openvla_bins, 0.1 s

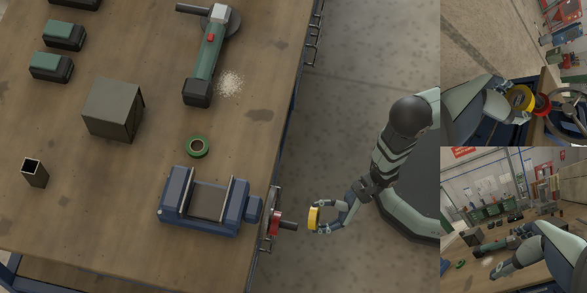R 301 -461 1881, -60 80 8, -75 -59 30, 81, tips 13 -10 103, 18 89 104, 3 90 105, -11 90 102. L 244 178 1860, -100 7 -1, -6 -94 -33, 55, tips 13 -8 105, 17 -76 106, 3 -75 105, -10 -72 102. Camera 1791, -5 -43 -90

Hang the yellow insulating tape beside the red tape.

128 128 128 128 128 128 255 128 128 128 128 128 128 128 128 128 128 128 128 124 135 125 133 117 127 129 128 128 128 128 128 128 128 128 128 128 128 128
